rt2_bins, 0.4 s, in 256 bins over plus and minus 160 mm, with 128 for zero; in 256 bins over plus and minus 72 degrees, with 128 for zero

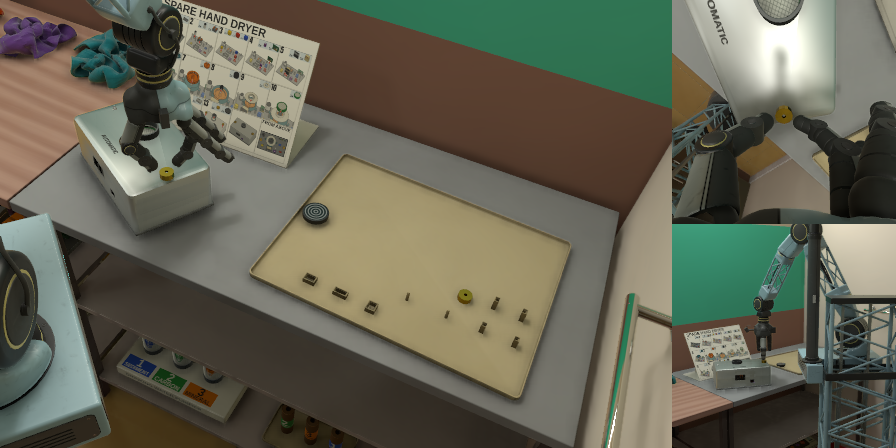R 391 390 1000, 0 0 -100, 100 -7 0, 26, tips 0 -26 175, 30 115 165, 0 23 178, -30 114 166. Base. Camera 196 -561 1823, 37 59 -72, 89 -44 9

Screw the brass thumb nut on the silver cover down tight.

0 128 128 130 128 128 128 200 128 128 129 128 132 124 128 129 128 128 129 128 128 128 128
